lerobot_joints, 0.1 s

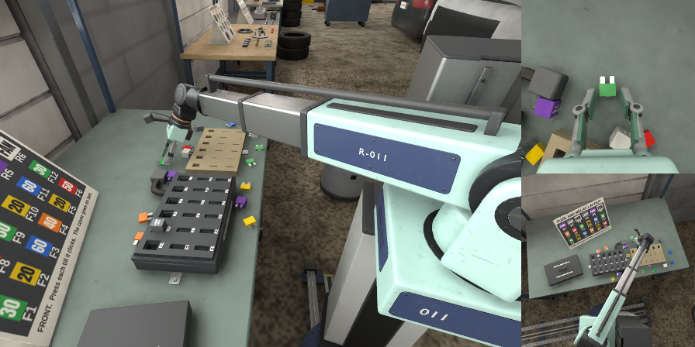R joints 117 81 161 158 28 -70 -72, -238 -772 21, 29 -39 -87, -80 -60 0, 40. Torso joints 709. Base. Camera 379 -245 537, -75 -23 -62, -30 96 0
{"j1.pos": 117.4, "j2.pos": 81.2, "j3.pos": 161.4, "j4.pos": 158.2, "j5.pos": 27.9, "j6.pos": -70.0, "j7.pos": -71.8, "grip.pos": 41, "t1.pos": 708.8, "forward.pos": 0.0, "left.pos": 0.0, "turn_left.pos": 0.0}

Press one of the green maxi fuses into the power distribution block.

{"j1.pos": 117.4, "j2.pos": 80.9, "j3.pos": 161.7, "j4.pos": 158.5, "j5.pos": 27.8, "j6.pos": -69.8, "j7.pos": -71.9, "grip.pos": 41, "t1.pos": 708.8, "forward.pos": 0.0, "left.pos": 0.1, "turn_left.pos": 0.0}
